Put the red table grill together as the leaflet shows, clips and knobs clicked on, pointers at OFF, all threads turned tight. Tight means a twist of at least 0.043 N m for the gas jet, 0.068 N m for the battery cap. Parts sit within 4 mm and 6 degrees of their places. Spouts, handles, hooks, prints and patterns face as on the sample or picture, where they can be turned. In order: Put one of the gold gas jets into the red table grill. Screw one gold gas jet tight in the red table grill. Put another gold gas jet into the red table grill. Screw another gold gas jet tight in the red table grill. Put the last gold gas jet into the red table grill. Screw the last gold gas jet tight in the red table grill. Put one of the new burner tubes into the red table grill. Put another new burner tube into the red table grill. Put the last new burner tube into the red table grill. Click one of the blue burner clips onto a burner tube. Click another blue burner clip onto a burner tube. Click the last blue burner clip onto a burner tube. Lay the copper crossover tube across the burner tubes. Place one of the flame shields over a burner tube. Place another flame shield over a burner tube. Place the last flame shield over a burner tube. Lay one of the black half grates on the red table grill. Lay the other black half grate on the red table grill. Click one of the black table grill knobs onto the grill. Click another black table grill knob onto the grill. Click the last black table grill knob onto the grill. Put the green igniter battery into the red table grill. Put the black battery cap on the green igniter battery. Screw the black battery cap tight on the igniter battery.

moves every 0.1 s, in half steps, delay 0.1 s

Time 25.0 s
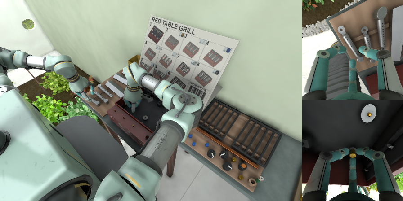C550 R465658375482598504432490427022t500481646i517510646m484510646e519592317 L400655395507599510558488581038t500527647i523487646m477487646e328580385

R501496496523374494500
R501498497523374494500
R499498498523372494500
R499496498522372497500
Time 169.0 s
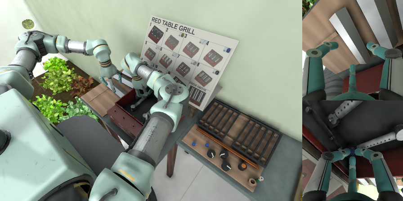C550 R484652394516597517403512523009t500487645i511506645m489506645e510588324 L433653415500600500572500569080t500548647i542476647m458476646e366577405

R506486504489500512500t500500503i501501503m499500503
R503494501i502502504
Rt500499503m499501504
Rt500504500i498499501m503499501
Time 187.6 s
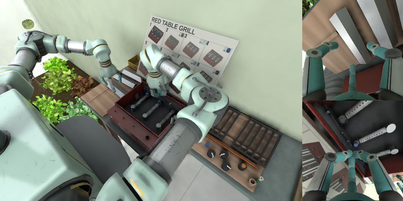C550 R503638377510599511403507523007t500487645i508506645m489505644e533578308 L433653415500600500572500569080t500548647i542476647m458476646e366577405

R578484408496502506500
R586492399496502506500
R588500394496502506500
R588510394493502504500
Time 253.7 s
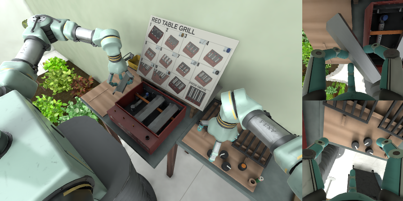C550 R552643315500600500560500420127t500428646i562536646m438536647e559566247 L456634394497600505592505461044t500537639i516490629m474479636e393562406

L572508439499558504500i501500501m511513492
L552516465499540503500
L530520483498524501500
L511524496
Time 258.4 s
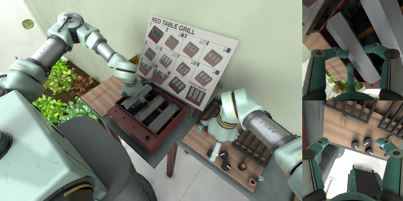C550 R553643314500600500560500420127t500428646i562536646m438536647e559566246 L471644383502595532566523428044t500537639i517490630m476478634e416562402

L497510499m509515492
L497510499
L497510499
L497510499
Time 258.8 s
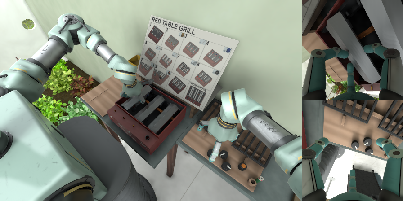C550 R553643314500600500560500420127t500428646i562536646m438536647e559566246 L471647383502595532566523428044t500538639i517490630m476478634e417564402

L497510499
L497510499
L497508499
L497508499
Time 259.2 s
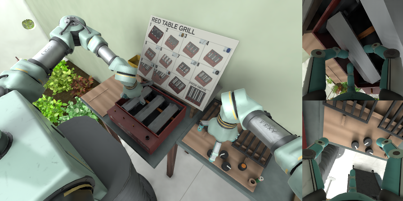C550 R553643314500600500560500420127t500428646i562536646m438536647e559566246 L471649383502595532566523428044t500538639i517490630m476478634e417565402

L497508499
L497508499
L497508499
L498506501
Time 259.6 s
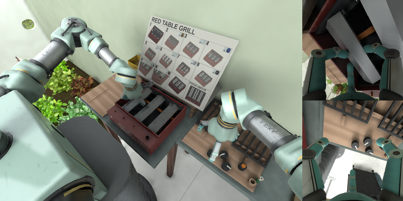C550 R553643314500600500560500420127t500428646i562536646m438536647e559566246 L471651383502595532566523428044t500538639i517490630m476478634e417567402

L498504501
hold
hold
Lt500491497m509509494
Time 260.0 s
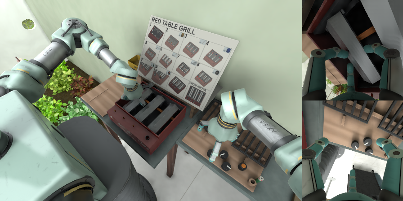C550 R552643314500600500560500420127t500428646i562536646m438536647e559566246 L471652383502595532566523428044t500538639i517490630m476478634e418567402

Lt500497500m502504499
Lt500501501m499500501
L496498499t500503502i502499500m498499503
Lt500504503i503498500m497498505
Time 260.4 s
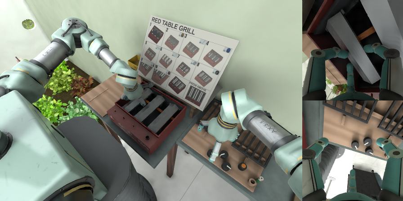C550 R553643314500600500560500420127t500428646i562536646m438536647e559566246 L471652383502595532566523428046t500539640i517490630m475477635e417567402

Lt500506505i505498500m496498506
Lt500509507i517490516m488497510
Lt500505504i515491514m488499507
Lt500501501i512493510m492502504
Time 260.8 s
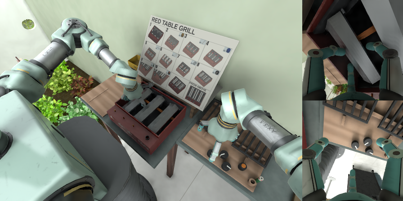C550 R552643314500600500560500420127t500428646i562536646m438536647e559566246 L471652383502595532566523428072t500548648i533480644m463474646e417567402

Lt500497499i510495505m498503501
Li506498503
Li503499501
Lm500501500
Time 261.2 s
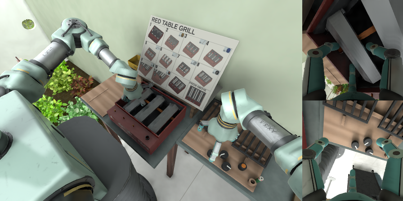C550 R552643314500600500560500420127t500428646i562536646m438536647e559566246 L471652384502595532566523428074t500545647i539478646m461477646e417567402

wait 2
L497480499
L497458499
L497436499
L496426499
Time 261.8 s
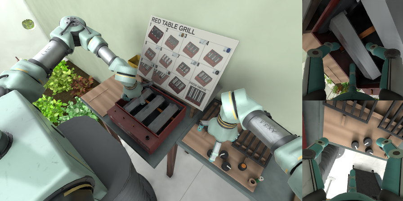C550 R553643315500600500560500420127t500428646i562536646m438536647e559566246 L471646384502595532566523428074t500545647i539478646m461477646e416563402

L492428503
L486436507497500499500
L465448520494500500500
L443458536490500501500
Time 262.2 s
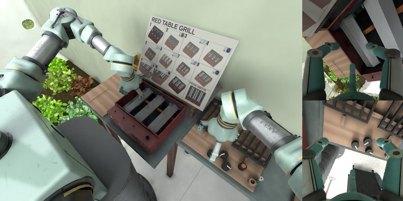C550 R553643314500600500560500420127t500428646i562536646m438536647e559566246 L467634386502595530566521428074t500545647i539478646m461477646e410556402

L416468552487500500500
L397478565484500501500
L383486572482498502500
L380494575482498502500
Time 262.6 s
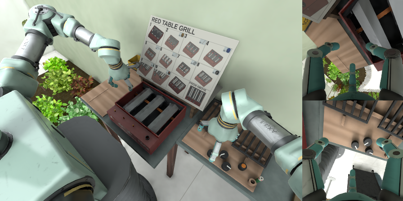C550 R552643315500600500560500420127t500428646i562536646m438536647e559566246 L452630395502598521566515426074t500545647i539478646m461477646e386555405

L382498574482500502500
L381502572482500502500
L383504572482500502500
L387506570482500502500
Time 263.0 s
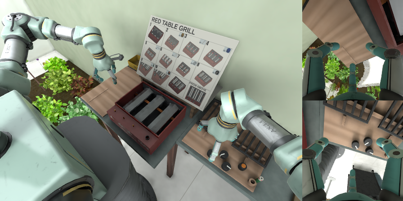C550 R552643315500600500560500420127t500428646i562536646m438536647e559566246 L428631410501600508566506425074t500545647i539478646m461477646e360560402

L401506561484500501500
L417508549486500503500
L444506534
L468504517496500501500
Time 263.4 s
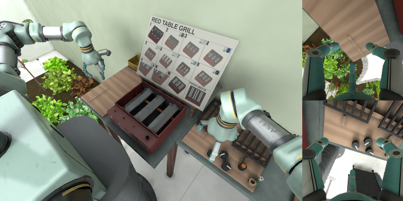C550 R552643315500600500560500420127t500428646i562536646m438536647e559566247 L415633418500600501566500425074t500545647i539478646m461477646e348565397

L487500506
hold
hold
hold
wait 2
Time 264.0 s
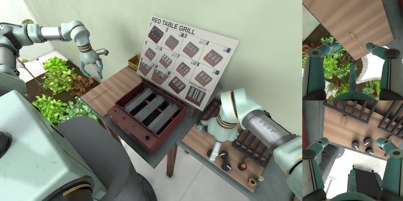C550 R552643315500600500560500420127t500428646i562536646m438536647e559566247 L414633419500600500566500425074t500545647i539478646m461477646e347565397

L501496496
hold
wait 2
B500499501
B499491508
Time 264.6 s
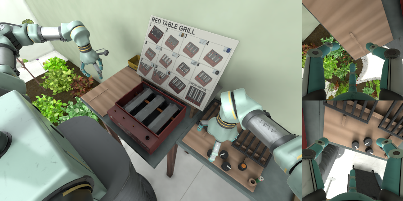C550 R552643315500600500560500420127t500428646i562536646m438536647e559566247 L414633419500600500566500425074t500545647i539478646m461477646e347565397

B498476521
B497461535
B497452542
B497451543
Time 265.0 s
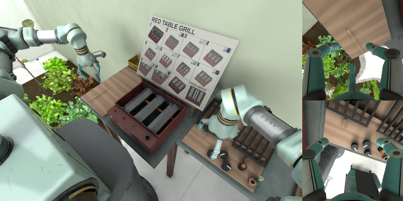C550 R558643316500600500567500426127t500428646i562536646m438536647e571566248 L410633407500600500573500432074t500545647i539478646m461477646e346565379

B497458536
B498472525
hold
L485508511497500499500
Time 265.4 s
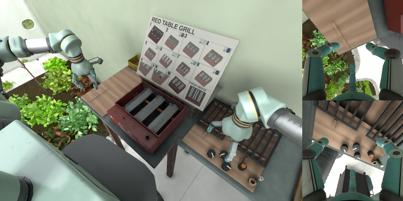C550 R565644316499600501573501431127t500428646i562536646m438536647e581566252 L411632395499600501578501437074t500545647i539478646m461477646e347566363

hold
hold
hold
hold
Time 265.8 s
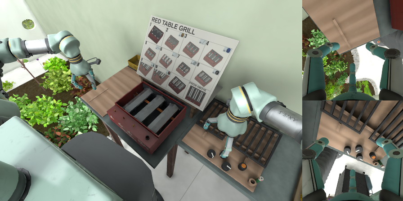C550 R562643318501600500573499431127t500428646i562536646m438536647e581566252 L408634398500600499578499437074t500545647i539478646m461477646e347565364

hold
hold
hold
hold
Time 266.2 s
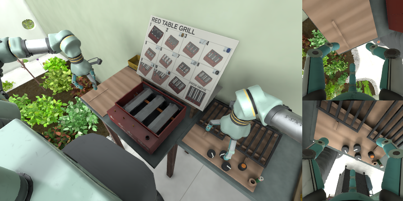C550 R563643317500600500572500431127t500428646i562536646m438536647e581566251 L410633397500600500578500437074t500545647i539478646m461477646e347565364

hold
hold
R503504501t500503500i499499500m501499500
R508508510t500507501i493496502m507496502
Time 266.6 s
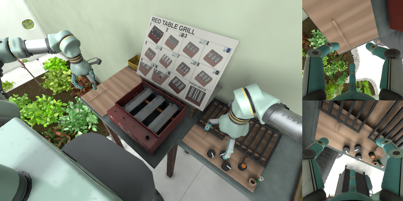C550 R563643317500600500573500431127t500428646i562536646m438536647e581566252 L409633397500600500578500437074t500545647i539478646m461477646e347565364

R515516533t500502500i498499500m502499500
R525520555t500505501i493496501m506496501
R534524581t500510501i487492501m512493501
R542528600t500498499i503501499m498501499
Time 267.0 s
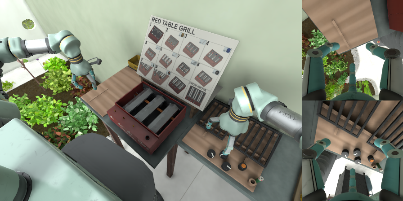C550 R566646324500600500573500431114t500434647i556532647m444533647e579568260 L409633397500600500578500437074t500545647i539478646m461477646e347565364

R548528610t500495499i507504499
R550530610t500493499
R543528595
R535524579
